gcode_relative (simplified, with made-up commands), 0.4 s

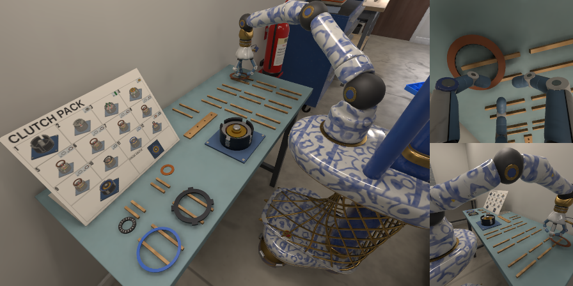R 610 -218 40, -5 7 -100, -73 67 9, 40, tips 0 -28 133, 25 14 133, -24 14 132. Base. Camera 82 780 604, 42 -59 -69, -81 -58 0

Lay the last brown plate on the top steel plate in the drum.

G91 G1 X-0.6 Y-1.9 Z-12.6 A0.3 B-0.6 C3.9 S41.1
